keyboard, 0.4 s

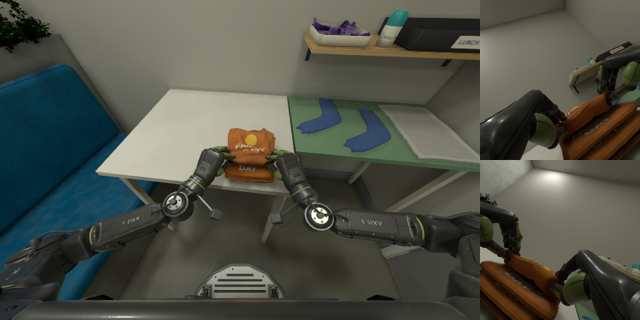R 101 404 358, -34 48 81, -13 -87 47, 2, tips 21 35 124, 22 52 126, 8 50 126, -12 47 122, -28 49 110. L -31 402 365, 49 48 73, -22 88 -43, 3, tips 14 -32 124, 22 -49 125, 1 -50 127, -13 -47 122, -27 -49 109. Base. Head 0 49. Camera 492, 0 75 66, 100 0 0

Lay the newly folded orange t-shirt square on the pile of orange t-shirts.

R> a2 f4 s13 i3 j1 x2 L> a2 f4 s13 i2 l1 x3
